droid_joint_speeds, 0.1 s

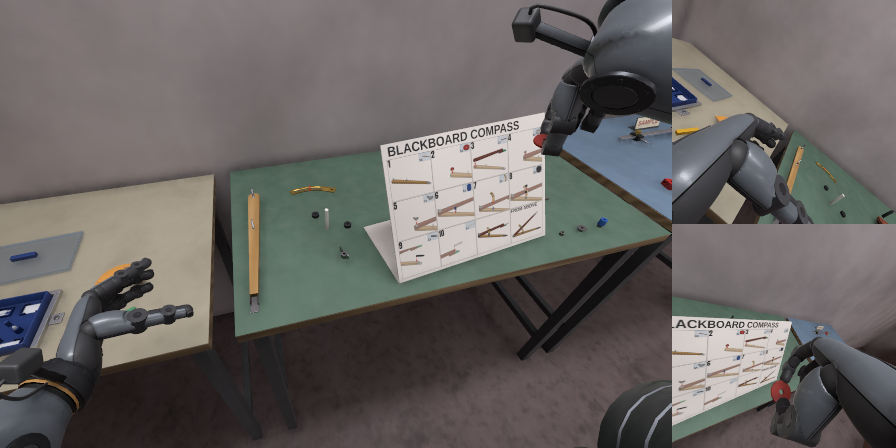R joints 112 124 -88 143 79 -95 86, 422 -403 362, 4 -1 -100, 65 -76 3, 9, tips 17 28 108, 25 62 109, 6 44 69, -13 41 61. L joints -29 25 8 143 -136 40 -111, 447 152 197, 53 -80 -30, -82 -57 6, 96, tips 17 13 122, 29 -106 123, 6 -107 125, -18 -107 121. Torso joints 619. Base. Head -15 44. Camera 129 -23 578, 70 -19 -69, -26 -96 0

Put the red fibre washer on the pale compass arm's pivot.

[0.00, 0.01, 0.00, 0.00, 0.00, 0.00, -0.01, 0.94, 0.000, 0.000, 0.000, 0.000, 0.000, 0.000, 0.000, 0.000, 0.000, 0.000, 0.000, 0.000, 0.00, 0.00, 0.00, 0.01, -0.01, 0.00, 0.00, 0.00, 0.000, 0.000, 0.000, 0.000, 0.000, 0.000, 0.000, 0.000, 0.000, 0.000, 0.000, 0.000, 0.000, 0.000, 0.000, 0.43, 0.00, 0.00]
